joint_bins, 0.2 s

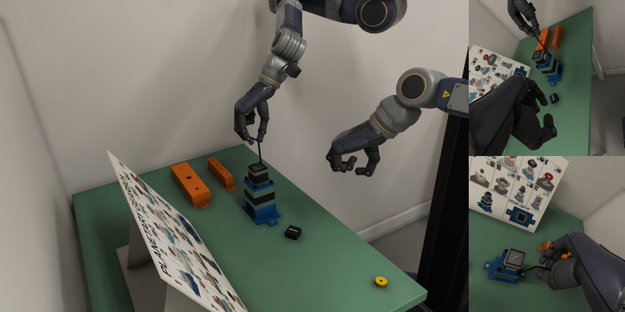R joints 64 96 -107 120 51 -59 87, 455 -228 194, -1 11 -99, 97 -23 -3, 6, tips 21 37 124, 24 59 126, 6 58 125, -10 40 66, -21 39 60. L joints 42 74 -101 123 51 -58 33, 358 17 172, 0 0 -100, -58 82 0, 7, tips 17 -32 106, 18 -63 108, 7 -43 74, -10 -40 66, -21 -39 59. Torso joints 634. Base. Camera 845 539 607, -35 -81 -47, -90 44 -9

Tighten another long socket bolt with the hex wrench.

151 136 117 115 171 197 49 0 127 128 128 128 128 128 128 128 128 128 128 128 128 128 128 128 128 128 128 129 128 128 18 128 128 128 128 128 128 128 128 128 128 128 128 128 128 128 127 128 128 128
